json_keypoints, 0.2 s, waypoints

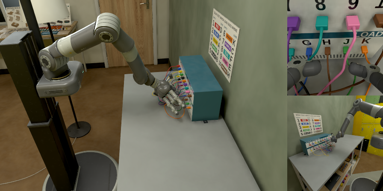R 735 -1 99, 80 -4 -60, -9 -99 -5, 44, tips 0 -35 158, 30 122 159, 0 33 160, -30 124 157. Base. Camera 477 -1133 893, 3 83 -55, 100 -7 -5
{"arm": {"points": [639.3, 4.3, 171.3, 737.6, 30.9, 100.4, 731.7, -32.7, 97.1], "thumb": [0.0, -34.7, 158.0], "index": [30.3, 122.5, 159.0], "middle": [0.0, 32.5, 160.2], "ring": [-30.3, 124.4, 157.3]}, "base": [0.0, 0.0, 0.000]}

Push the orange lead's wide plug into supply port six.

{"arm": {"points": [629.0, 3.8, 183.3, 727.3, 30.6, 112.2, 721.4, -33.2, 109.0], "thumb": [0.0, -34.8, 157.7], "index": [30.3, 124.8, 156.8], "ring": [-30.3, 124.4, 157.4]}}
